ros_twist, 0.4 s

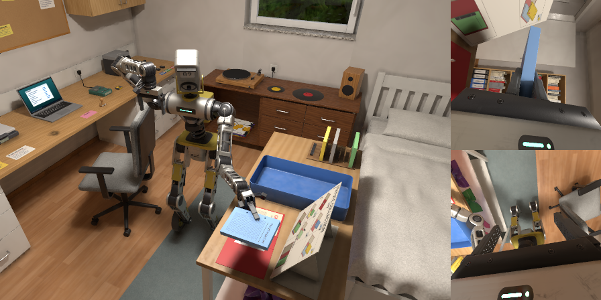R 333 -74 429, 0 0 -100, 0 -100 0, 110. L 658 556 194, 82 57 0, 8 -11 99, 20. Base. Camera 1557 713 1138, -79 -26 -56, -32 95 1

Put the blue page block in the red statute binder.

right_twist: {linear: {x: 0.000, y: 0.000, z: 0.000}, angular: {x: 0.00, y: 0.00, z: 0.00}}
right_gripper: {position: 0.110}
left_twist: {linear: {x: -0.013, y: -0.040, z: -0.181}, angular: {x: -0.24, y: -0.18, z: 0.23}}
left_gripper: {position: 0.000}
cmd_vel: {linear: {x: 0.000, y: 0.000}, angular: {z: 0.000}}
